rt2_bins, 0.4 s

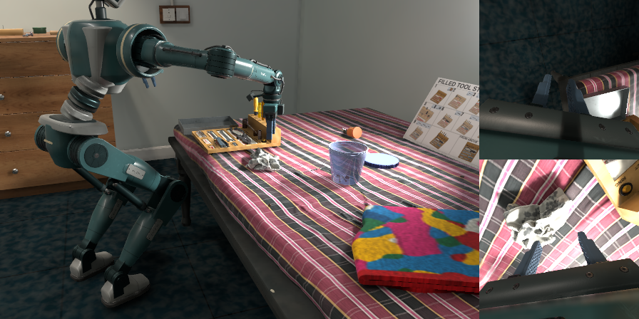R 383 -511 107, 0 0 -100, 87 49 0, 64. L 459 314 182, 34 0 -94, 60 -77 22, 28. Base. Camera -863 -1468 575, 70 63 -34, 67 -75 0

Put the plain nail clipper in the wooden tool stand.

0 128 128 128 128 128 128 106 128 128 128 128 128 128 189 121 111 126
